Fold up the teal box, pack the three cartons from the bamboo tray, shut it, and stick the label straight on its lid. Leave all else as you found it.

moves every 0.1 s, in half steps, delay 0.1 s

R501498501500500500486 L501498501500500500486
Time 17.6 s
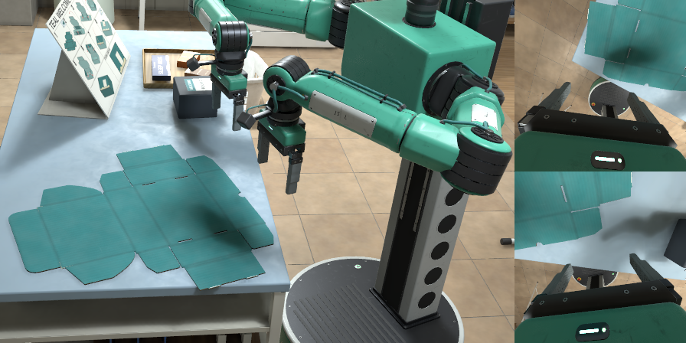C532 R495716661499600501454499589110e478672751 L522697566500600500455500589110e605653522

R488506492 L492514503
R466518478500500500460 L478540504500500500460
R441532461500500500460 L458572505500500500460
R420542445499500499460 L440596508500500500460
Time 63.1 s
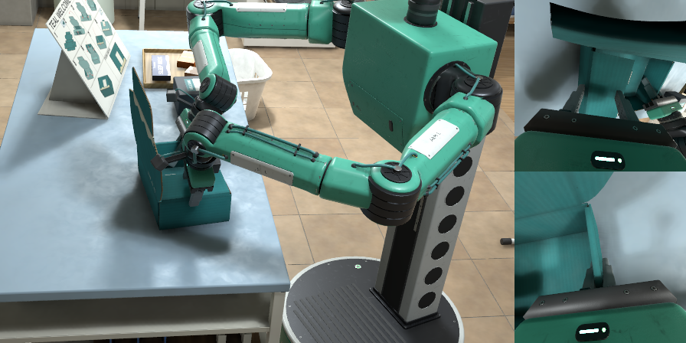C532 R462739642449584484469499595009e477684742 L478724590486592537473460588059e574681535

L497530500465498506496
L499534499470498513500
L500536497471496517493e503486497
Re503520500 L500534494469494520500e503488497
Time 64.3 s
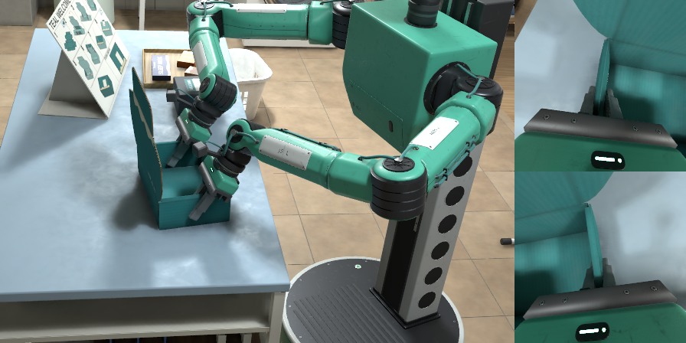C532 R462739642449584483468500595009e477684742 L479738586447583484470500595017e576677533

L501506490500500500492
L501508493499498499493
L500510494499498499495
L500514494500500497495
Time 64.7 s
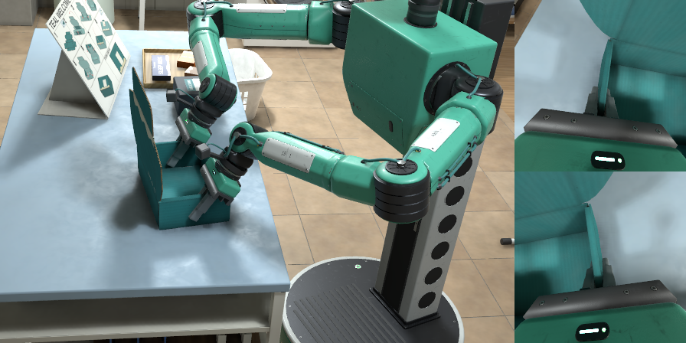C532 R462739642449584483468499595009e477684742 L480738585446582483470500595009e578678532

L500522494500500497497
L500530494
L500538494
L500544494
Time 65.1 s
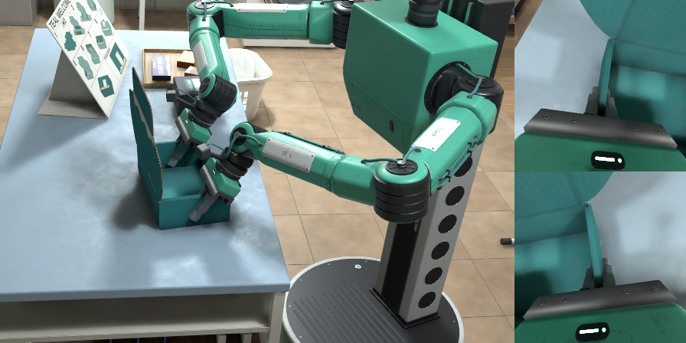C532 R462739642449584483468500595009e477685742 L480738585446582482470500595009e578678533

L500548494503500497507
R491534498 L500548494
hold
R491520498 L497522495e500502500
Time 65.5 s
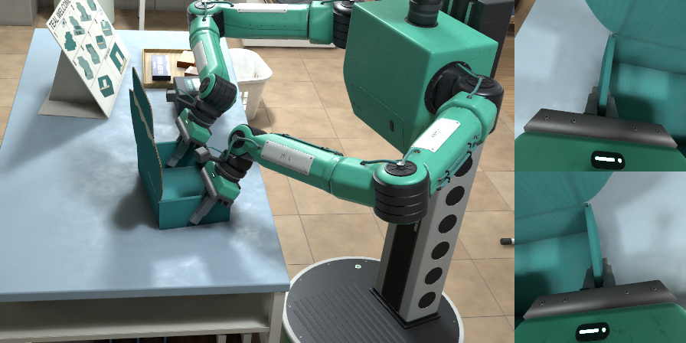C532 R462739642449584483468500595009e477685742 L480740585448584484470500595010e577679533

R494504500 L500504497e505496497
R507500517497500506500 L509500514e505504497
R522500536497502506500 L523500531499502504500e500504500
R537502552 L537502546e495502503
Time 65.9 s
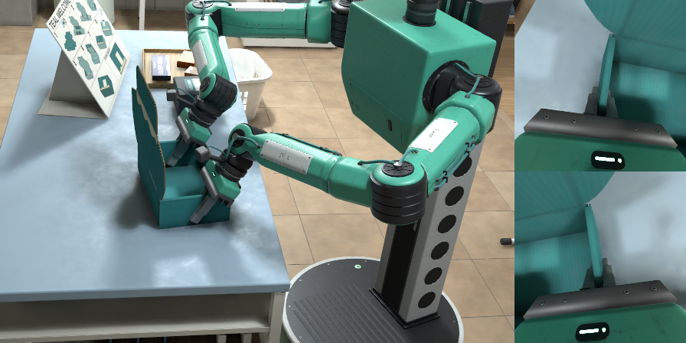C532 R462739643448584483468500595009e477683743 L481740586448584483470500595009e577678533

R535502550497502503521 L534502546499504501521e495504503
R522504533499502501500 L521502527
L509504508
R500504503
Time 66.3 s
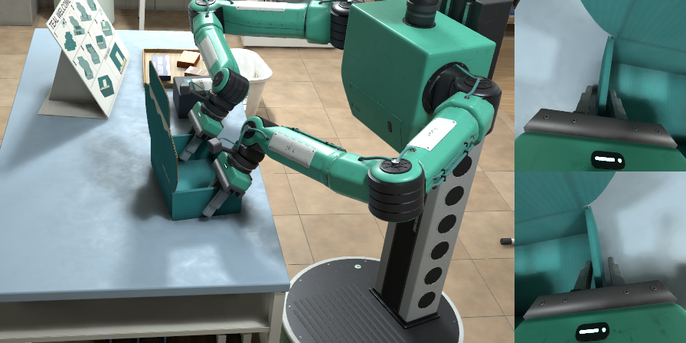C532 R468739651447583483470500595030e478684750 L486739594447583484471500596030e576678533

R500502503499500501520 L501502499500500503520
R501492499 L500492503
R503478497501500499517 L500478506500500497517
R507452495505500486500 L502452507503500484500
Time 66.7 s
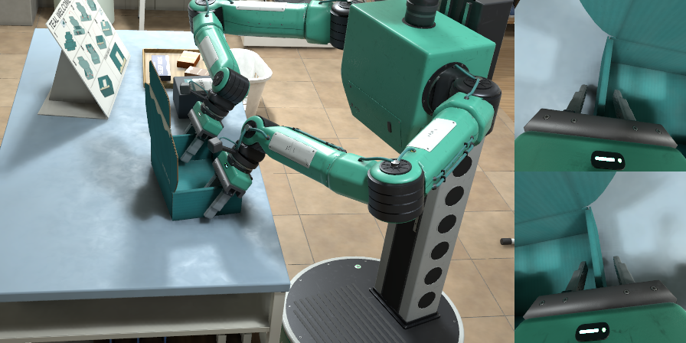C532 R468738651448584483470500595061e478684750 L486739594447583484471500596061e576678533

R511432497508500473503 L506432508508500473503
R511424497512500465500 L510424509512500465500
R511426497511500464500 L509426511511500464500e478450518
R511440497510500471500 L508442509510502471500
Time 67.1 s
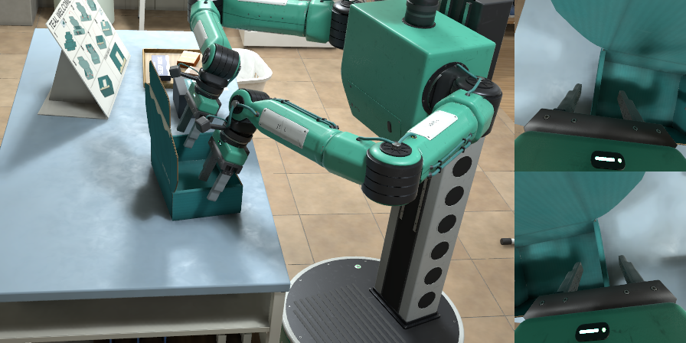C532 R470724650466593490470500595070e477677748 L487725596465593490471500596070e574670535

R508462500506500481500 L506462508506502481500
R504482498502500491500 L506482503504500490500
R503494500 L503492500
hold
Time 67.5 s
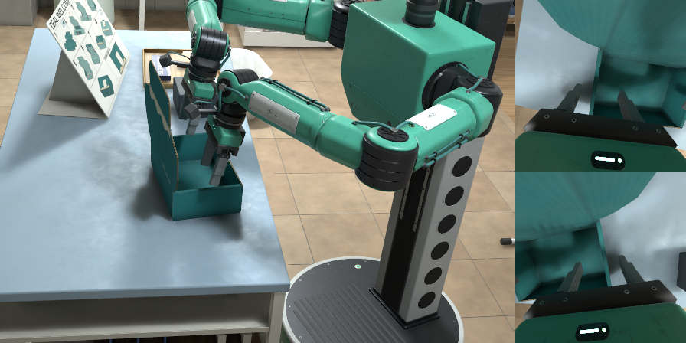C532 R471717649477597493470500595070e477672746 L488718597477597494472500596070e571664538

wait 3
L503500500
R503498503
L503500500
L503500500
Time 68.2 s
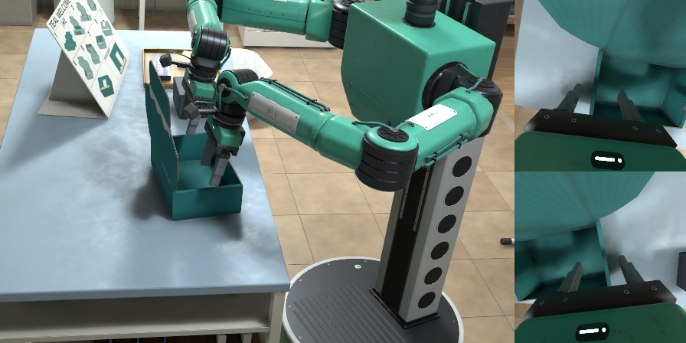C532 R471717650477597493470500595070e477672746 L488718597477597494471500596070e571664538

hold
hold
R500500530499510499500 L514496478500500497500
R498500562497524495503 L526492453501500493500
R497498594494536492500e525500589 L539488430502500491500
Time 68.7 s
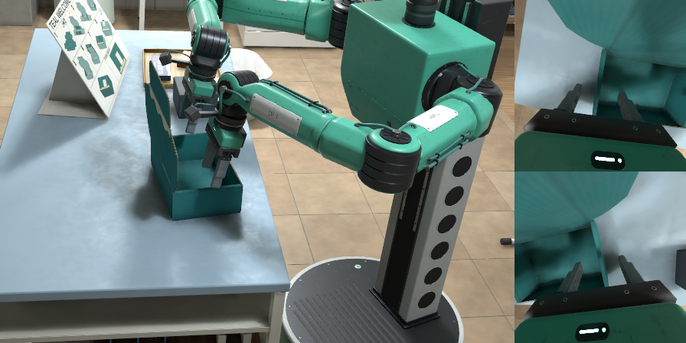C532 R471717654478597493475501597070e477672748 L490718594478597494471500596070e572664537

R495498614491544492505 L546486415504500490500
R495498622491548492500 L550486408504500487500
R496498625492550491500 L550486408504500487500e562500467
R493498628495550490500 L550486405504500487500e561494471
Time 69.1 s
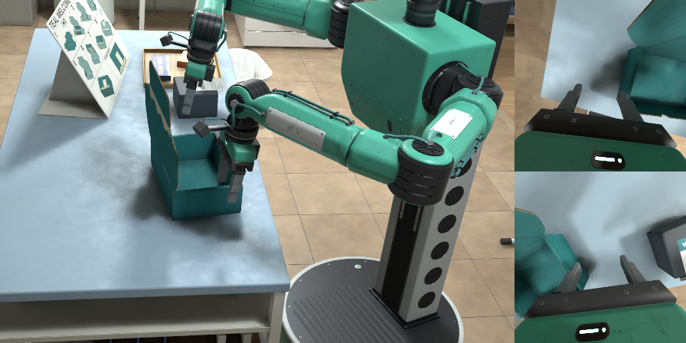C532 R470717678481598494508508599075e485673771 L499715576486599496472500596070e584664529

R494498626495550490503 L550486405504500487500
R494498624495550490500 L547488411504500487500
R494500624495550493500 L544490421502500489500
R494502626497550492500 L535492437501500490500
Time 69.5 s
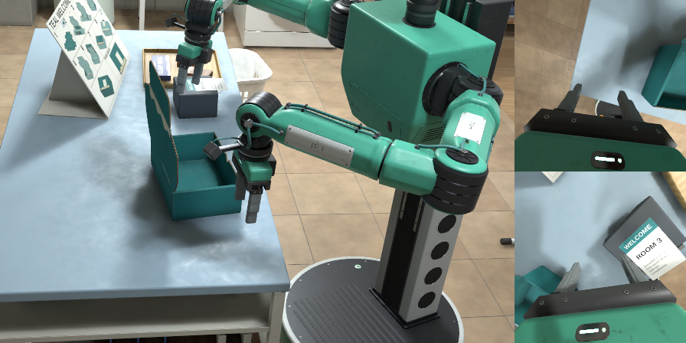C532 R468717705486599495545511589078e500674794 L509712556495600499472500596070e598664523

R494504626497550492500 L526492456501500493500
R493506625497550492500 L513494479
R493508625498550493503 L504498493
R493508625498550493500
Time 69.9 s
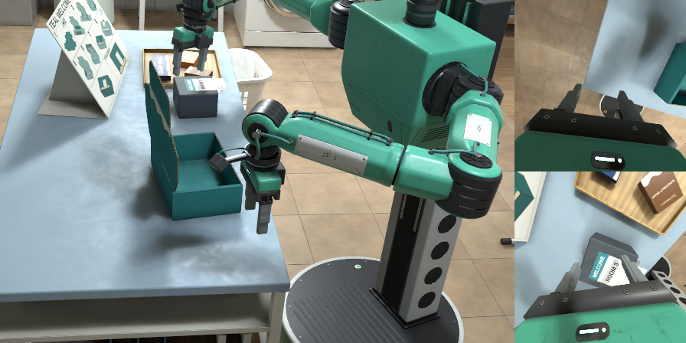C532 R466718732491599496575510566079e519674811 L513711548499600500472500596070e603664521

R494510624498550493500
R494512624500550494500
R494512624500550494500e561500528 L503500500
R496510625501550493500e555504520 Le496494502
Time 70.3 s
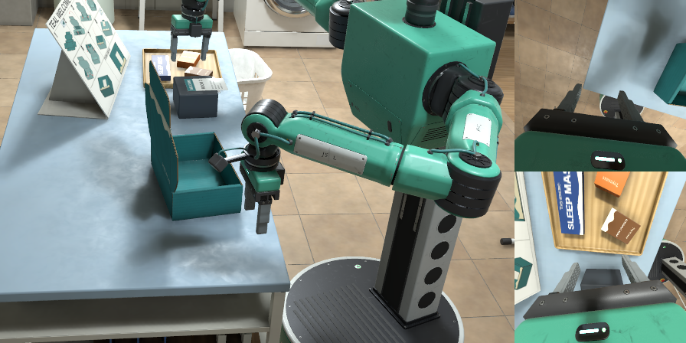C532 R464721759494600498594506534081e536672820 L513711548500600500472500596070e603664521

R494510624501550493500
R495510616503548494500
R496510604503542497500
R497506581503532497500
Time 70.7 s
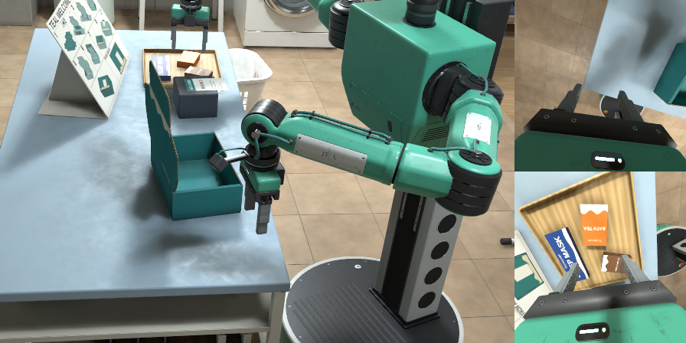C532 R463724785499600499600501498081e548672824 L513711548500600500472500596070e603664521

R499504558501524499500
R500500527501512499500
R502498507
R501498499501500501500
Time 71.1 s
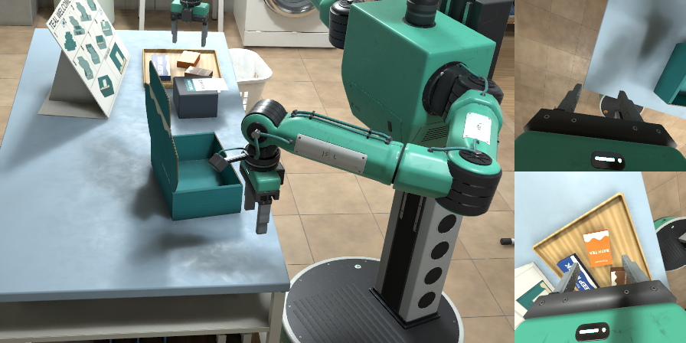C532 R462725795501600499599499483081e551671825 L513711548500600500472500596070e603664521

hold
hold
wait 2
R504496498
R503494497 L504496498
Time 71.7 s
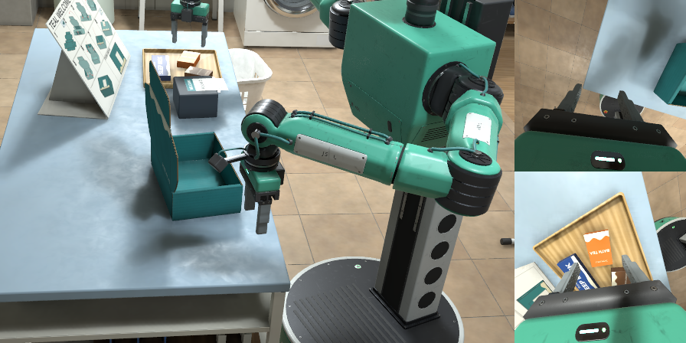C532 R462725795500600500599500483081e551671825 L513711548500600500472500596070e603664521

hold
hold
hold
R505530507e497506500
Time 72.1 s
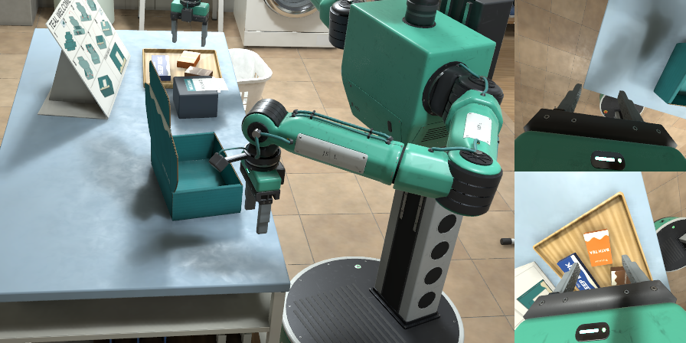C532 R462725795500600500599500483081e551671825 L513711548500600500472500596070e603663521

R505562512e501508501
R505574512
R505570507
R503544503 L501500499
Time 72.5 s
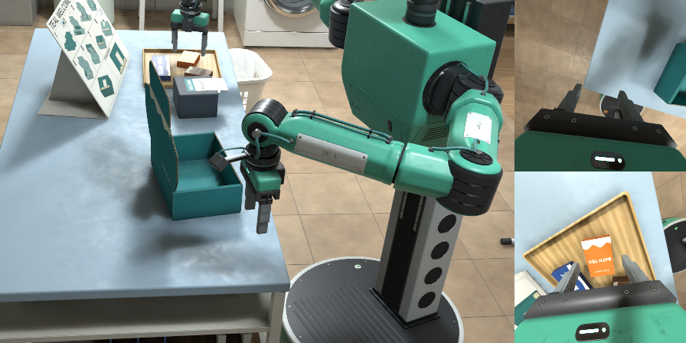C532 R463736797500600500599500483081e551671825 L513711548500600500472500596070e603663521

R501512499
hold
R503496500500500500466
R503496500
